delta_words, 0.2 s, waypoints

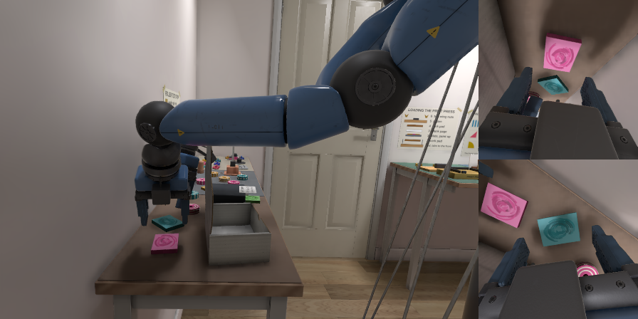R -172 225 655, -22 95 -22, -72 0 69, 94. L -151 224 531, -8 91 40, -98 0 -19, 73. Base. Camera 1077, 1 17 99, 100 -4 0

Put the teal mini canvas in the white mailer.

R left 3 down 31 near 4 tipaway 0 L left 1 down 31 away 6 tipaway 0 B500500500
